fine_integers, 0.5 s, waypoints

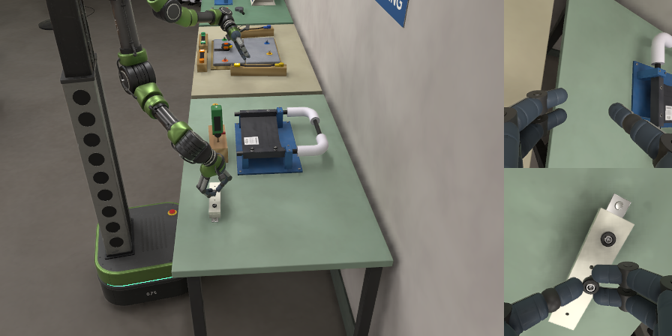R 307 -524 59, 2 1 -100, -94 -34 -2, 7, tips 0 -13 129, 12 12 130, -12 11 130. L 610 324 210, 38 -49 -79, -15 -87 47, 41, tips 0 30 145, 12 -29 146, -12 -29 146. Base. Camera 151 -1790 1049, 18 80 -57, 97 -23 -1
30690,-52413,5902,-25622,17904,-180,735,0,-1283,12896,1152,1193,13027,-1151,1131,13024,60967,32416,20953,25679,-595,5621,4138,0,2971,14496,1151,-2883,14637,-1152,-2870,14639,0,0,0

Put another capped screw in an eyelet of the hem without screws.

34988,-46939,12831,-25959,17360,-101,479,0,-1195,12883,1151,1167,13024,-1152,906,12935,60972,32399,20953,25672,-593,5625,4170,0,2978,14492,1151,-2894,14630,-1151,-2880,14633,4,13,3
